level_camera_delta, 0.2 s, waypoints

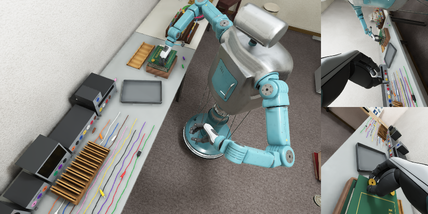R 81 981 1046, 0 100 1, -64 1 -77, 17, tips 14 30 124, 24 61 125, 6 62 125. L 200 809 383, -67 73 12, 5 21 -98, 15, tips 15 -32 125, 24 -62 125, 6 -62 126. Base. Camera 1110, 4 83 55, 100 -5 0

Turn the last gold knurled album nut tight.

R500500499500532500485t503514496i499495498m501494498 L500500500t500500501i500500500m500500500
